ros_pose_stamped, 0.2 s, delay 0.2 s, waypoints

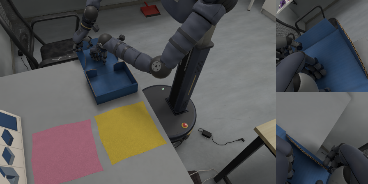R 525 -193 837, -15 -2 -99, 98 12 -15, 20, tips 16 21 107, 17 68 105, 6 44 75, -10 40 66, -21 39 60. L 444 -98 819, -1 4 -100, -22 97 5, 28, tips 15 -25 125, 21 -68 126, 4 -69 126, -13 -69 121, -28 -70 109. Base. Camera 621 798 1633, -27 -58 -77, -93 36 6
right_pose: {position: {x: 0.5249, y: -0.1928, z: 0.8373}, orientation: {x: -0.662, y: -0.745, z: 0.056, w: 0.051}}
right_gripper: {position: 0.0201}
right_thumb: {thumb_x: 0.0163, thumb_y: 0.0209, thumb_z: 0.1069}
right_index: {index_x: 0.0175, index_y: 0.0681, index_z: 0.1049}
right_middle: {middle_x: 0.0063, middle_y: 0.0440, middle_z: 0.0749}
right_ring: {ring_x: -0.0098, ring_y: 0.0402, ring_z: 0.0660}
right_little: {little_x: -0.0214, little_y: 0.0389, little_z: 0.0596}
left_pose: {position: {x: 0.4435, y: -0.0983, z: 0.8186}, orientation: {x: 0.111, y: -0.994, z: -0.023, w: 0.004}}
left_gripper: {position: 0.0283}
left_thumb: {thumb_x: 0.0146, thumb_y: -0.0252, thumb_z: 0.1248}
left_index: {index_x: 0.0210, index_y: -0.0681, index_z: 0.1256}
left_middle: {middle_x: 0.0039, middle_y: -0.0690, middle_z: 0.1256}
left_ring: {ring_x: -0.0127, ring_y: -0.0691, ring_z: 0.1211}
left_little: {little_x: -0.0278, little_y: -0.0704, little_z: 0.1089}
base: {forward: 0.0000, left: 0.0000, turn_left: 0.000}

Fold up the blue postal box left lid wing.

right_pose: {position: {x: 0.5144, y: -0.1943, z: 0.8294}, orientation: {x: -0.661, y: -0.747, z: 0.054, w: 0.049}}
right_gripper: {position: 0.0186}
right_thumb: {thumb_x: 0.0162, thumb_y: 0.0204, thumb_z: 0.1070}
right_index: {index_x: 0.0170, index_y: 0.0672, index_z: 0.1054}
right_middle: {middle_x: 0.0063, middle_y: 0.0440, middle_z: 0.0752}
right_ring: {ring_x: -0.0097, ring_y: 0.0403, ring_z: 0.0651}
right_little: {little_x: -0.0212, little_y: 0.0390, little_z: 0.0594}
left_pose: {position: {x: 0.4433, y: -0.0945, z: 0.8082}, orientation: {x: 0.108, y: -0.994, z: -0.032, w: 0.005}}
left_gripper: {position: 0.0317}
left_thumb: {thumb_x: 0.0143, thumb_y: -0.0244, thumb_z: 0.1243}
left_index: {index_x: 0.0209, index_y: -0.0751, index_z: 0.1271}
left_middle: {middle_x: 0.0039, middle_y: -0.0697, middle_z: 0.1257}
left_ring: {ring_x: -0.0126, ring_y: -0.0691, ring_z: 0.1211}
left_little: {little_x: -0.0277, little_y: -0.0703, little_z: 0.1092}
